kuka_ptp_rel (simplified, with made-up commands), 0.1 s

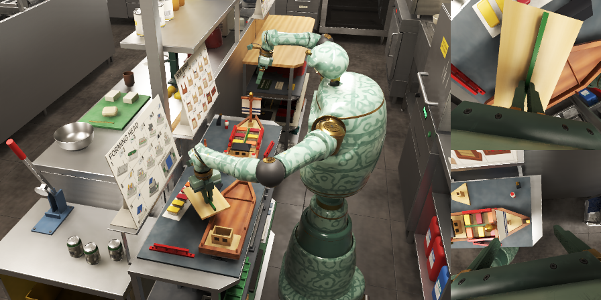R joints 146 77 -126 112 132 -104 55, 428 -400 1178, 25 4 -97, 18 -98 0, 110. L joints 105 64 -110 93 128 -99 9, 462 395 1021, -8 -4 -100, -75 -66 8, 7. Torso joints 382. Base. Camera 67 1542 2081, 22 -79 -57, -97 -26 -2

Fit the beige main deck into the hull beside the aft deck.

L: PTP_REL {A1 -0.66, A2 2.95, A3 0.73, A4 5.30, A5 -2.42, A6 0.39, A7 -4.28}
L: GRIP(0.2)
